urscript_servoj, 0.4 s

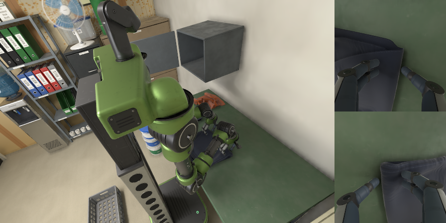R joints -23 -2 106 -12 -76 -156, 453 -75 36, -16 1 -99, -99 1 16, 48, tips 0 -33 146, 12 32 146, -12 32 146. L joints -16 -4 109 -10 -76 -161, 451 128 37, -16 0 -99, 99 5 -16, 47, tips 0 33 145, 12 -32 147, -12 -32 147. Torso joints 653. Base. Camera -7 -545 935, 19 75 -63, 91 -38 -18
servoj([-0.4029, -0.0302, 1.8548, -0.2057, -1.3268, -2.7283]) # right
rq_move(158) # right
set_thumb([0.000, -0.033, 0.146]) # right
set_index([0.012, 0.032, 0.146]) # right
set_middle([-0.012, 0.032, 0.146]) # right
servoj([-0.2792, -0.0757, 1.9050, -0.1767, -1.3217, -2.8170]) # left
rq_move(159) # left
set_thumb([0.000, 0.033, 0.145]) # left
set_index([0.012, -0.032, 0.147]) # left
set_middle([-0.012, -0.032, 0.147]) # left
set_torso([0.653])
set_base([0.000, 0.000, 0.0000])

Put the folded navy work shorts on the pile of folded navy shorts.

servoj([-0.3995, -0.0205, 1.7990, -0.2010, -1.3031, -2.7258]) # right
set_thumb([0.000, -0.033, 0.145]) # right
set_middle([-0.012, 0.033, 0.146]) # right
servoj([-0.2722, -0.0636, 1.8472, -0.1660, -1.2971, -2.8294]) # left
rq_move(158) # left
set_base([0.000, 0.000, 0.0002])
